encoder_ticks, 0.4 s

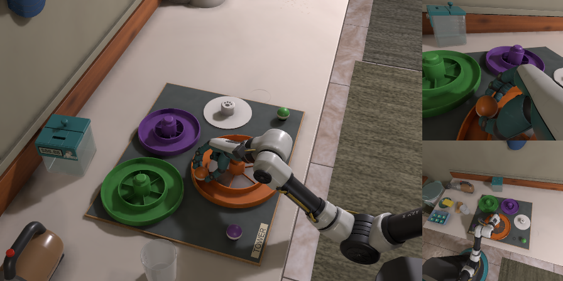R joints 31 4 101 2 -71 43, 637 -244 44, 44 36 -82, 81 -55 19, 31, tips 16 23 124, 24 69 125, 6 68 125, -10 43 55, -22 42 50. Torso joints 312. Base. Camera 307 547 1035, 25 -65 -72, -93 -36 0
2401,2098,3200,2066,1235,2532,31,16,23,124,24,69,125,6,68,125,-10,43,55,-22,42,50,312,0,0,2048

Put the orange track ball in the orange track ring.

2395,2097,3198,2064,1243,2532,17,15,23,124,24,68,125,6,67,125,-10,44,55,-21,42,50,312,0,0,2048
